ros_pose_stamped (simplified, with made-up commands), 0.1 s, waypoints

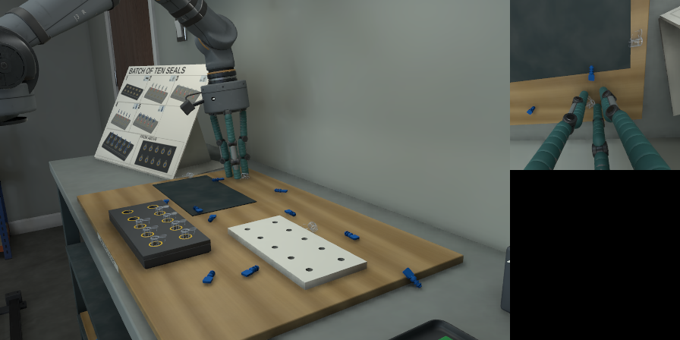R 652 73 29, 6 -10 -99, -56 82 -11, 27. Base. Camera 223 -794 278, 47 85 -25, 87 -49 -4
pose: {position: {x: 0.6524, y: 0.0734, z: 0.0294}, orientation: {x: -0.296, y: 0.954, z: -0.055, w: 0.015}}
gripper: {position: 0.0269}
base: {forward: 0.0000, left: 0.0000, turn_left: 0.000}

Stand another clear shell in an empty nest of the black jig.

pose: {position: {x: 0.6493, y: 0.0712, z: 0.0611}, orientation: {x: -0.300, y: 0.952, z: -0.052, w: 0.019}}
gripper: {position: 0.0251}
